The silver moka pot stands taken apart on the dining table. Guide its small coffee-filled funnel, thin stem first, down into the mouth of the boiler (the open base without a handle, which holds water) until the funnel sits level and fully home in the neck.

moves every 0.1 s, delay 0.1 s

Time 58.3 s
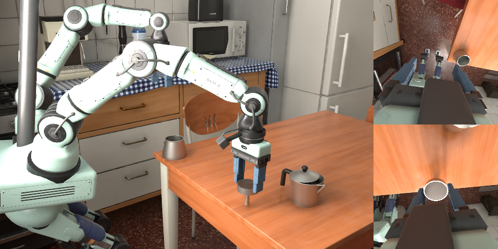C519 R542613463499600500560500420058e473530479 L477573589500600500556500417094e402513591

R484466527501495499500
R478465538501493499500
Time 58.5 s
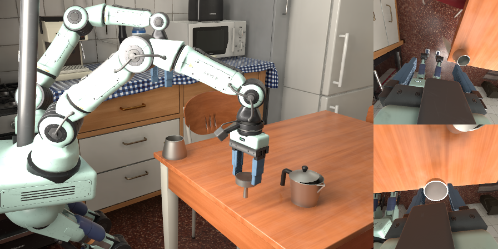C519 R540607465500600500561500421058e471527480 L477573589500600500556500417094e402513591

R473466546501492499500
R469471553502491499500
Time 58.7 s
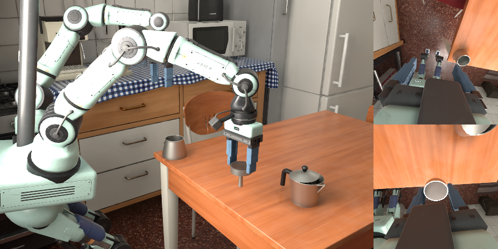C519 R537602471501600501564500423058e467522481 L477573589500600500556500417094e402513591

R467477556502490499500
R465484558502490500500
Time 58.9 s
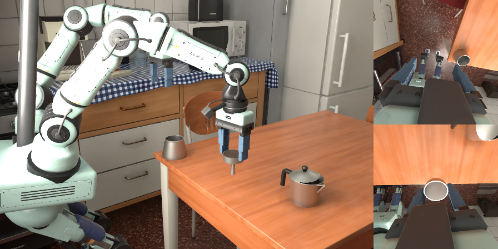C519 R532597480502600501568500427058e461517482 L477573590500600500556500417094e402513591

R464489559501490500500
R464493560501491499500
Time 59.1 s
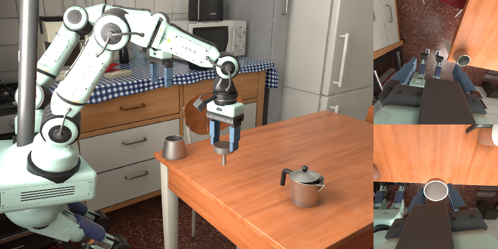C519 R526595489502600502572500431058e456513482 L477573589500600500556500417094e402513591

R464496561502491499500
R464498561502491499500
